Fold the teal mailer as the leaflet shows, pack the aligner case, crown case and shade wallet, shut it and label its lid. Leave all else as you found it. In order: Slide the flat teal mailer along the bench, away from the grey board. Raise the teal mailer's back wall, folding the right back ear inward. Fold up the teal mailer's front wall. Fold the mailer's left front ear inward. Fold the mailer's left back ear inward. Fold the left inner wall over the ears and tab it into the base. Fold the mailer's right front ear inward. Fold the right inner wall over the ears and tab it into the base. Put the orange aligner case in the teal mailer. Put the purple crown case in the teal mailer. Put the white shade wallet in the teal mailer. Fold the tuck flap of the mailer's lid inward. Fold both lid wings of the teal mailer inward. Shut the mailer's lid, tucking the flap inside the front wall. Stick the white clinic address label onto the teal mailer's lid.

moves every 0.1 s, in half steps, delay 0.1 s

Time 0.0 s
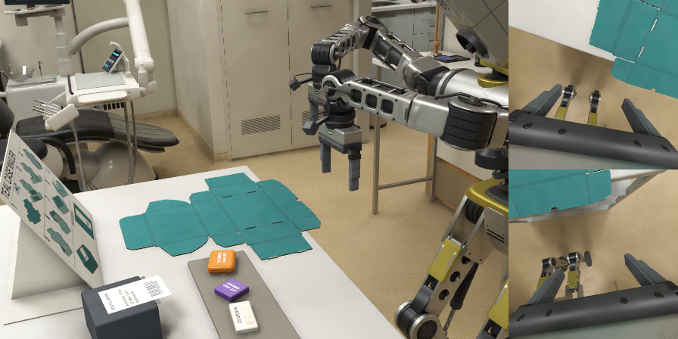C522 R544633638500600500461500592110e583575699 L544635556500600500461500592110e595589507

hold
R500496500 L500496500
R500484500e500484500 L500484500e500484500
R500466500e500466500 L500466500e500466500
R500452500e500454500 L500452500e500454500
R500446500e502452500 L500446500e500452502
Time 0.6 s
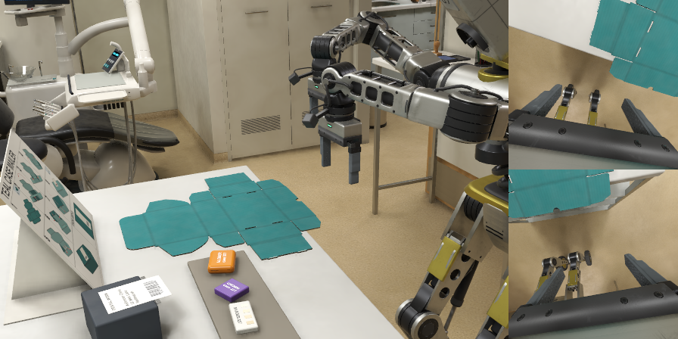C522 R544627638500600500461500592110e583571699 L544630556500600500461500592110e595586507

R500452500e502454500 L500452500e500454502
R500458500e500458500 L500458500e500458500
R500460500e500458500 L500460500e500458500
R500458500e500458500 L500460500e500458500
R500458500e500458500 L500458500e500458500
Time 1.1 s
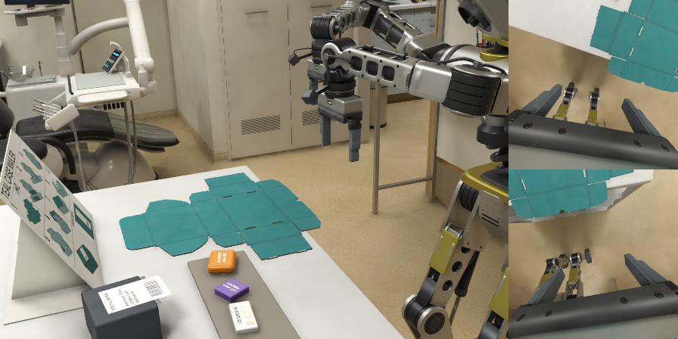C522 R544615638500600500461500592110e584559699 L544617556500600500461500592110e595573507

R500464500e498460500 L500464500e500462500
R500480500e498470502 L500478500e500472498
R500494500
hold
hold
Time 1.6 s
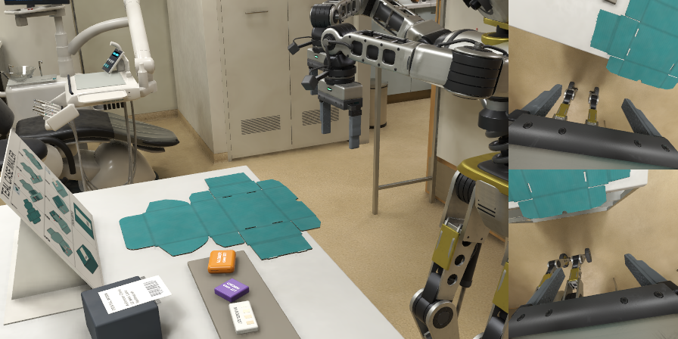C522 R544609638500600500461500592110e583551699 L544611556500600500461500592110e595565507

hold
hold
L526506462500500504497
L552514423497500506493
L564516402497500508500
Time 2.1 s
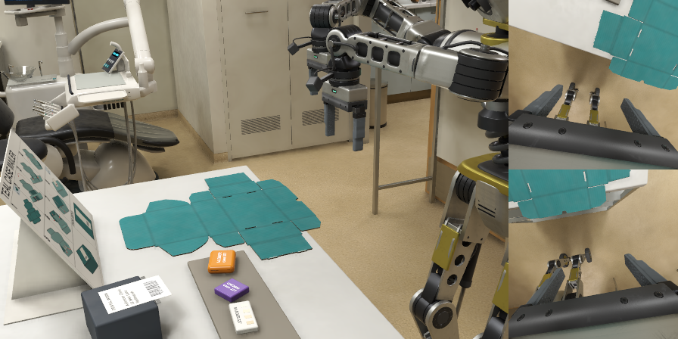C522 R544609639500600500461500592110e583551699 L547612551498600499461500592103e597566503

L564516406497500508497e572504409
L564516408497500506500
L564516406495500506497
L564516406495500506500
L564516408497500506496
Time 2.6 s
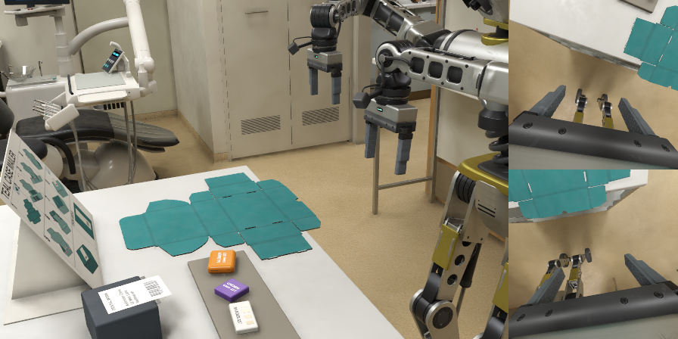C522 R544609638500600500461500592110e583551699 L564616526491600496461500592097e617568478

L564516410497500506500
L564516408495500506497
L562516410495498506500
L557516417497498506500
L535510449498500504500
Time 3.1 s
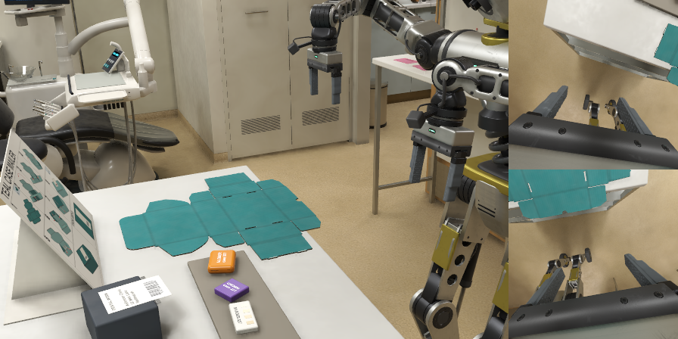C522 R544609638500600500461500592110e583551699 L581621501485599494460500592090e646574465

hold
hold
hold
hold
R500500498500502500500
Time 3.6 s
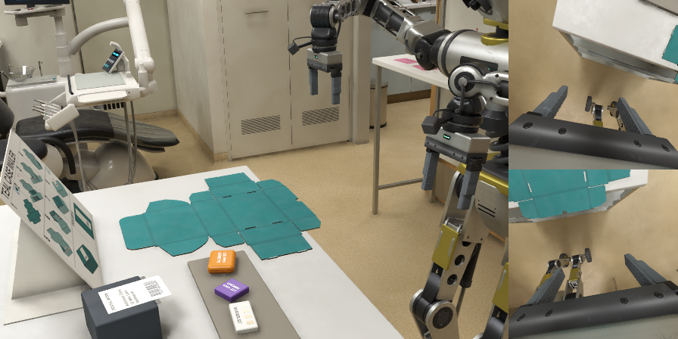C522 R544609638500600500461500592110e583551699 L584621497484598493461500592090e654575463

R500502496496506500500
R503502492492510499500
R505502486488516497500e506504505
R506502481485522494500e508502505
R504500476481528494500e507506507 Le502492500
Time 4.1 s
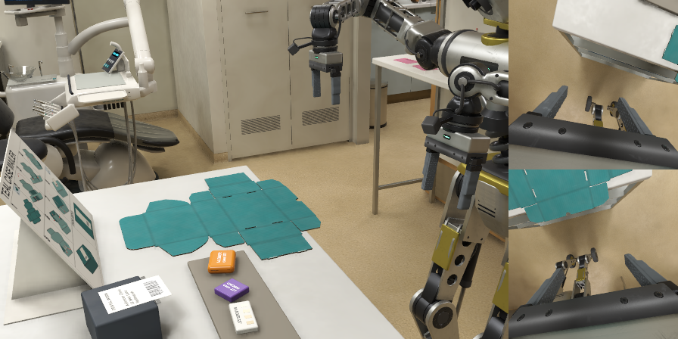C522 R545609636501600493470507595110e584552700 L584621497484598493461500592090e654575463

R505500470477532492500e509512511
R508498465473538489500e511512511
R506496460471544487500e511516511
R505492456468550483500e511518513
R505486452464554476500e511520513
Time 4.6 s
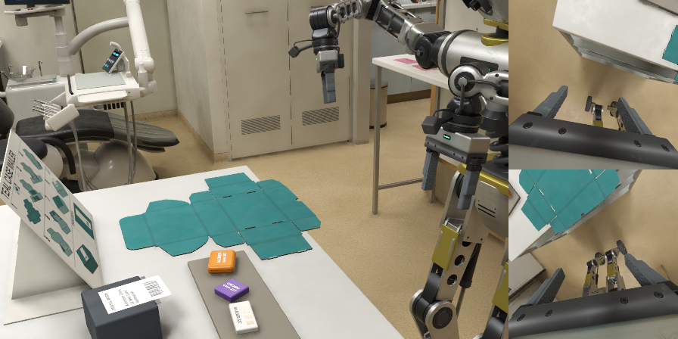C522 R546609627504595469506531595110e586554702 L584621497484598493461500592090e654575463

R501480448461558472500e511522513 L500500500
R500474446459560466500e511524513
R496468445456562459500e511526513
R490462445453564453500e507530511
R486454446451564447500e507530511
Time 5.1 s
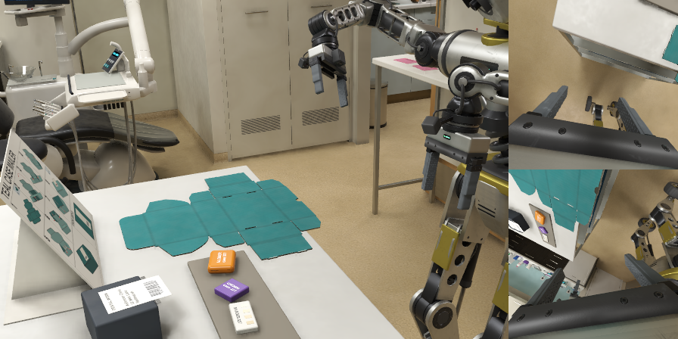C522 R546602613504574433565549558110e589560705 L584621497484598493461500592090e654575463

R481448450450564438500e503534508
R475444453449562430500e499532506
R468442460446558422500e496534504
R461444468444556418500e494536501
R457444473443552412500e492536501
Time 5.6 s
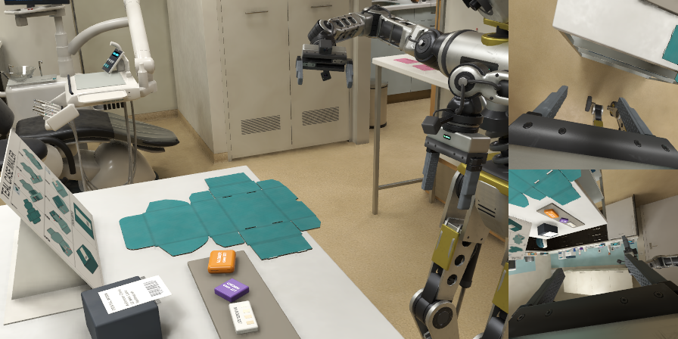C522 R539587601492536407600504493110e590569707 L584621497484598493461500592090e654575463

R448442476440548405500e486532497
R436436481432546400500e477534494
R425438488428542402500e473540489
R422450494430538404500e467538485 Le500498502
R422474494436534403500
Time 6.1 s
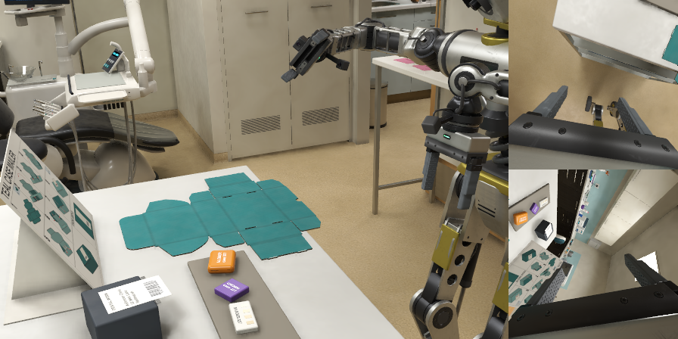C522 R523571596464495407554417483110e585578706 L584621497484598493461500592090e654574463

R429500489444530402500
R438522481452528400500e453516471
R452544477460526401500e455506471
R468562475468524404500e457494469
R483574474478526407500e459490470
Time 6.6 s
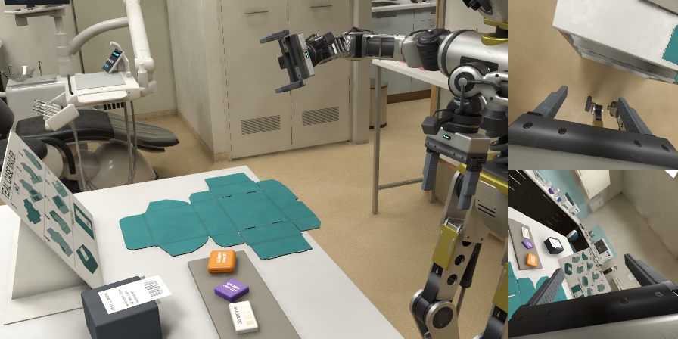C522 R507576591436503423467409524110e574584699 L584621497484598493461500592090e654575463

R498584482485528410500e463484470
R511590493491530411500e470476475 Le500502500
R521590506495532415500e478472480 Le502502500
R530588517500536420500e484472482
R539582526506538426500e486470482
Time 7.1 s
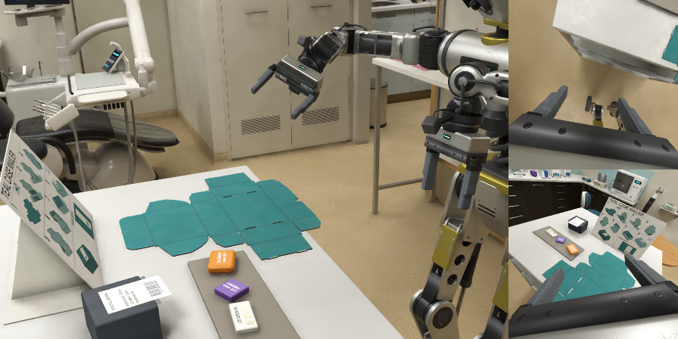C522 R509599589438549439422463550110e565579692 L584622497484598493461500592090e654575463

R545572531511538433500e488464485
R548562537514538439500e490466485
R550550541516536447500e493470487
R550540543517534454500e495474489
R548532543518532460500e495474487
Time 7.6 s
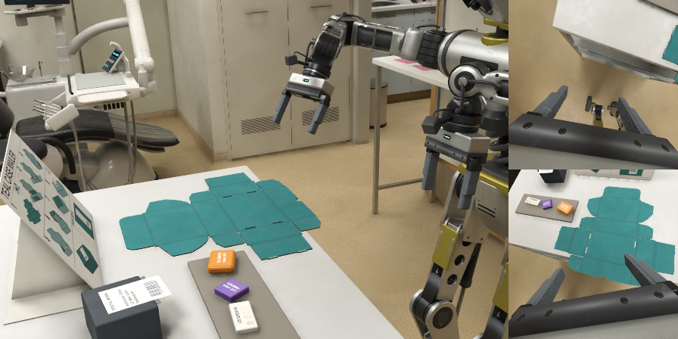C522 R521616599459584465434499575110e562571688 L584621497484598493461500592090e654575463

R544524541520530466500e497474492
R540516538517526472500e499478492
R535510534515522475500e501480494
R529506527514518481500e500480496
R522504522511514487500e499486492
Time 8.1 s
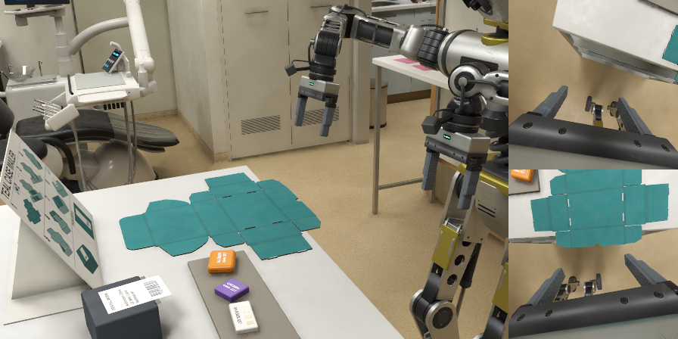C522 R532621609479597487455502589110e562564686 L584621497484598493461500592090e654575463

R516502516507510491500
R509502509505506494500
hold
R500500500
hold
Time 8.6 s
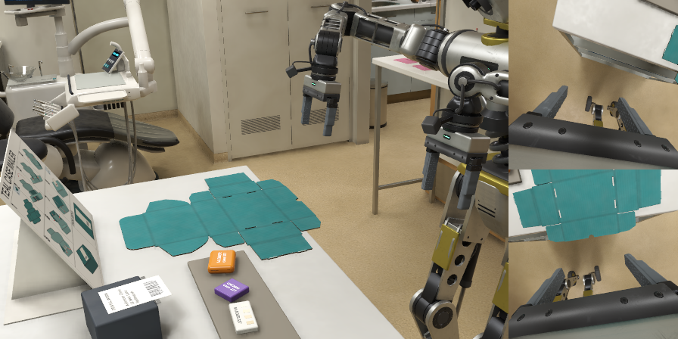C522 R535622612484598493461500592110e562562685 L584621497484598493461500592090e654575463

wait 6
E505501
E524503
E549506
E566508
E561508
hold
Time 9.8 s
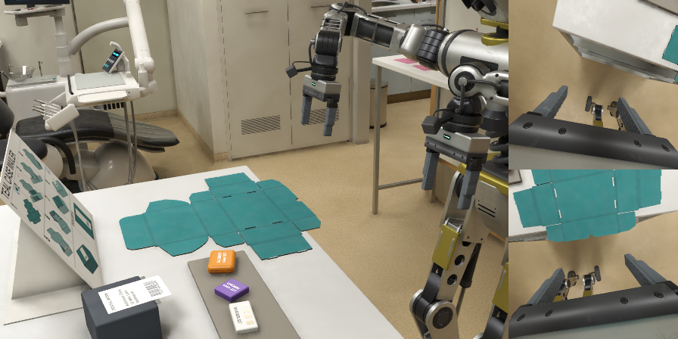C522 R535622612484598493461500592110e562563685 L584621497484598493461500592090e654575463

hold
hold
hold
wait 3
B500500499
B500500493
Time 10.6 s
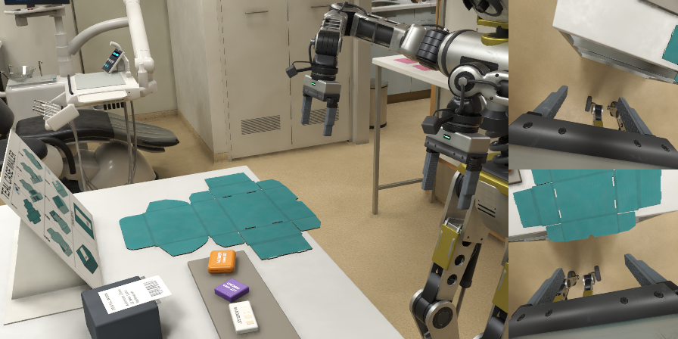C522 R535622612484598493461500592110e562563685 L584621497484598493461500592090e654575463

B500500484
B500500475
B500500466
R501500503 B500500457
L499500502 B500500448
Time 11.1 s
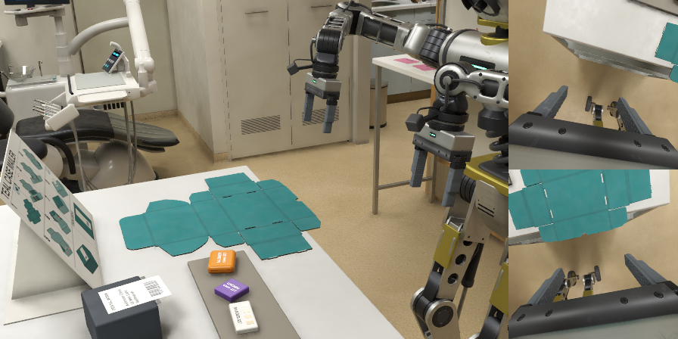C522 R537622620483598494467500594110e569563691 L578621502484598494467500594090e645575463

B500500441
L498500501 B500500436
B500500431
B500500425
B500500421
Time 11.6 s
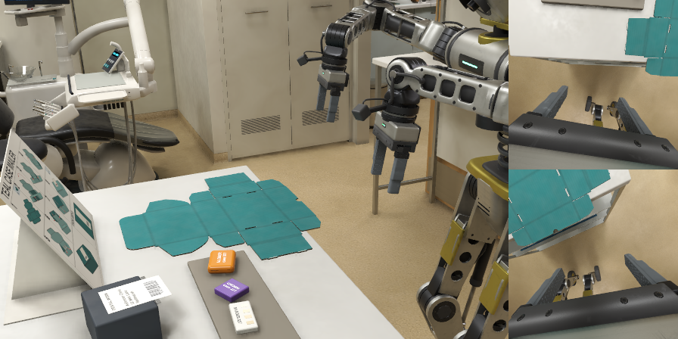C522 R546622645482598498489500599110e593563708 L559621521483598498489500599090e616575468

R500500502 B500500419
B500500419
B500500418
B500500419
B500500421
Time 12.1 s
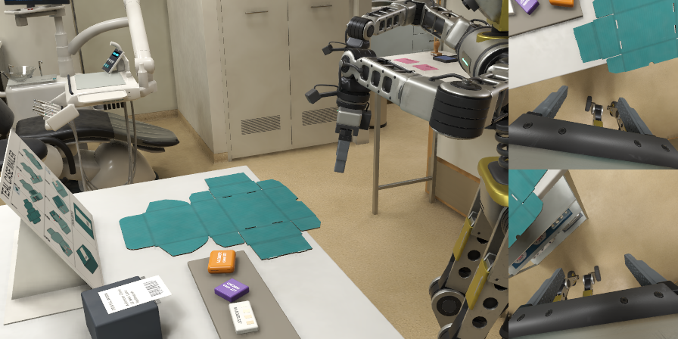C522 R566622675482598504519500598110e630563720 L541621552483598503519500598090e580575485

B500500424
B500500428
B500500433
B500500439
R499500498 B500500446
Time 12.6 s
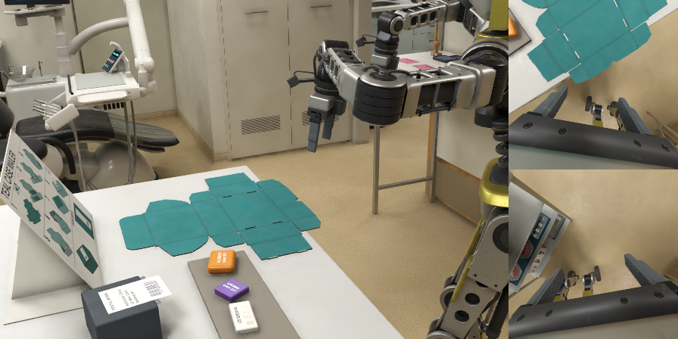C522 R592622695484598508546500589110e666563721 L534621584484598508546500589090e553575509

B500500454
B500500462
L501500497 B500500470
B500500480
R499500498 B500500490
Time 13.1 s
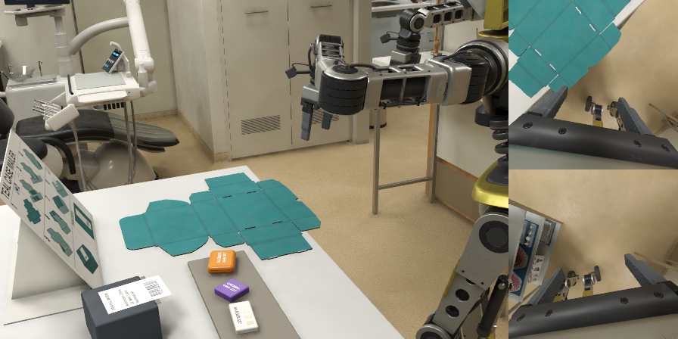C522 R609622703486598511560500580110e686563717 L535621603486598510560500580090e540575526

L499500498
R497500500
hold
hold
hold
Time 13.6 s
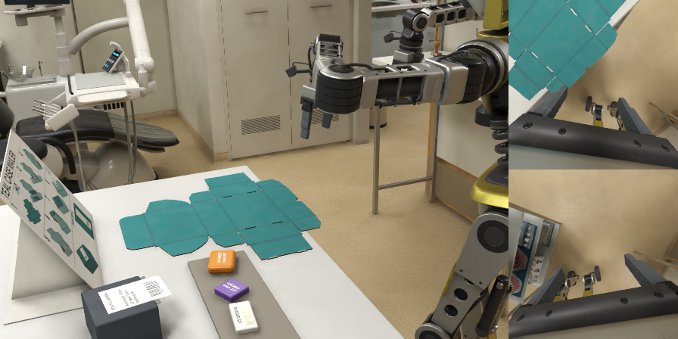C522 R611622704486598511561500579110e688563716 L535621605486598510561500579090e539575528

B503500500
B510500500
B522500500
B534500499
B544500499
B552500499
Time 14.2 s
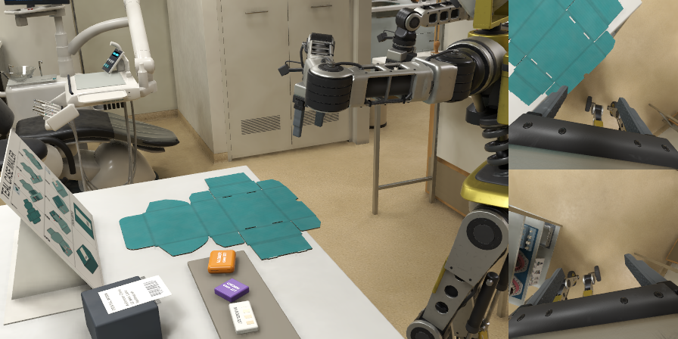C522 R605621709486598511561500579110e682563722 L528621610486598511561500579090e533575533

B558500499
B563500499
B566500499
B567500499
B565500499
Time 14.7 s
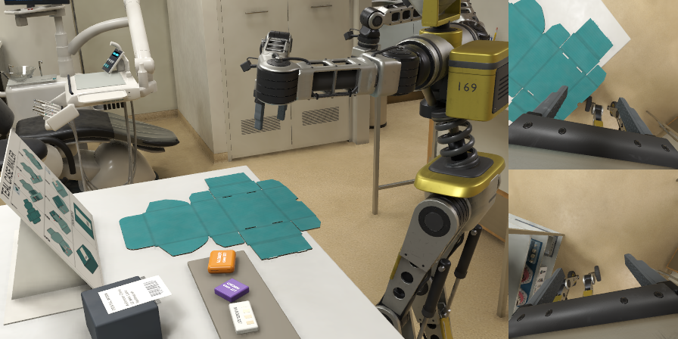C522 R580622729486598511561500579110e657563741 L503621630486598511561500579090e507575553

B560500500
B554500500
B547500499
B538500499
B528500500
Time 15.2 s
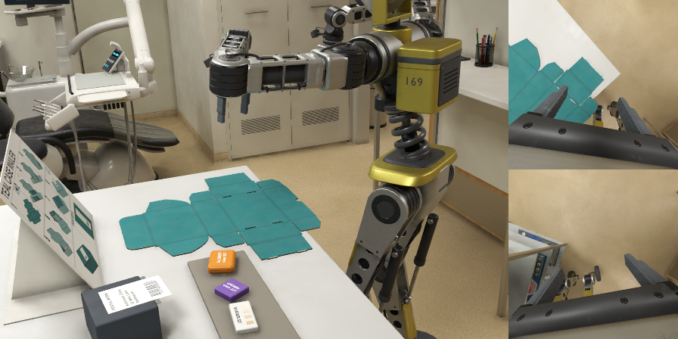C522 R555622748486598511562500579110e633563760 L478621650486598510562500579090e482575572

B517500500
hold
hold
hold
hold
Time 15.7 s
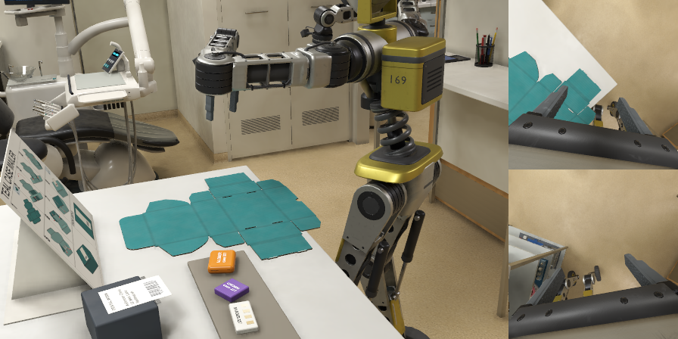C522 R549622753486598511562500579110e626563765 L472621655486598511562500579090e476575578

hold
hold
hold
B500500501
B500500507
B500500516
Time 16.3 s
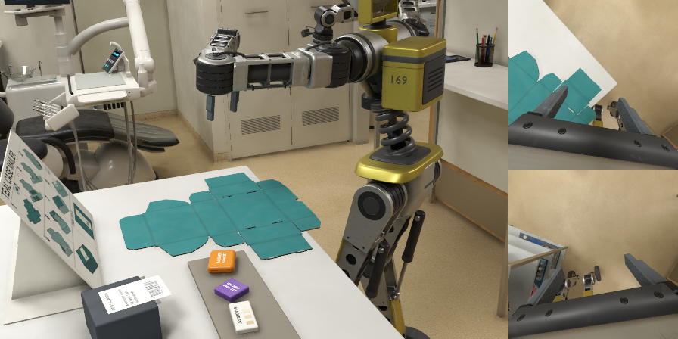C522 R549622753486598511562500579110e626563765 L472621655486598511561500579090e476575577

B500500527
R499500498 L499500498 B500500538
B500500547
R499500498 B500500555
R497500499 B500500563
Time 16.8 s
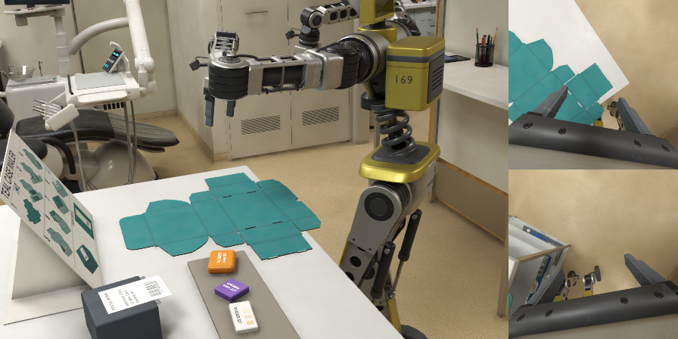C522 R535622747485598509551500586110e612563769 L471621639485598509551500586090e484575565

L501500497 B500500569
B500500574
B500500578
B500500580
B500500580
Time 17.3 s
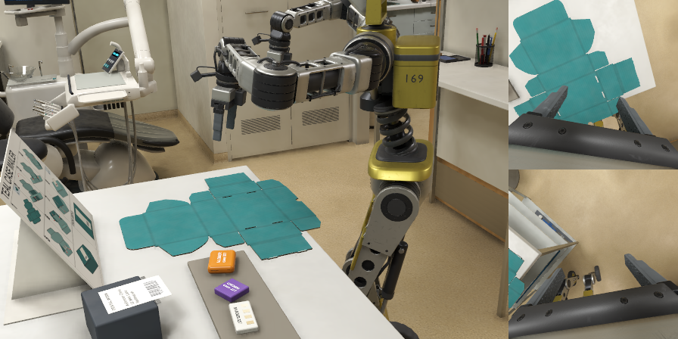C522 R508622728483598505526500597110e578562770 L477621607483598504526500597090e508575540

B500500580
B500500578
B500500574
B500500569
B500500563
